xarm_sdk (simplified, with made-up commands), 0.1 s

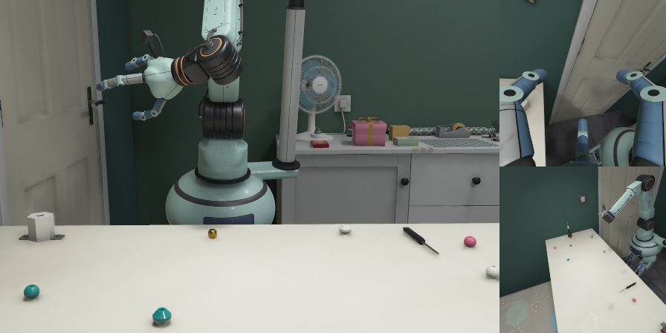R 225 -263 304, -60 -77 -24, -76 63 -13, 114, tips 0 -67 147, 56 32 147, -56 32 147. Base. Camera 1399 -231 349, -96 20 -19, 21 98 -1
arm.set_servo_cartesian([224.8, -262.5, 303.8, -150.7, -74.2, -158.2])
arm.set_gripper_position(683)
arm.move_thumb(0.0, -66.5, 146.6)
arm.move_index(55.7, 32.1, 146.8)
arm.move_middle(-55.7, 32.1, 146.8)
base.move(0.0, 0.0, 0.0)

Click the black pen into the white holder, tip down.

arm.set_servo_cartesian([245.9, -218.7, 286.2, -130.7, -56.1, -175.9])
arm.set_gripper_position(583)
arm.move_thumb(0.0, -60.6, 146.6)
arm.move_index(45.7, 26.1, 146.8)
arm.move_middle(-45.7, 26.1, 146.8)
base.move(0.0, 0.1, 0.0)
